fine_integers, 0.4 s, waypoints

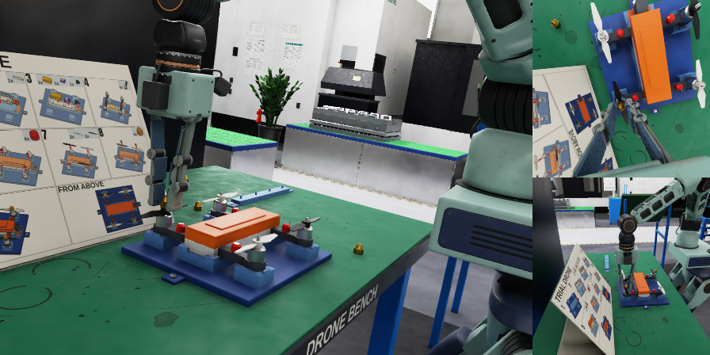R 460 305 91, 0 0 -100, -100 1 0, 23. Base. Camera -10 855 287, 47 -86 -21, -85 -50 13
45980,30529,9054,22045,-22353,-30,2285,0,0,0

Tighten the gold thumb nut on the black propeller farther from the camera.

46011,30412,9128,29756,-10003,-84,2236,-13,-17,1
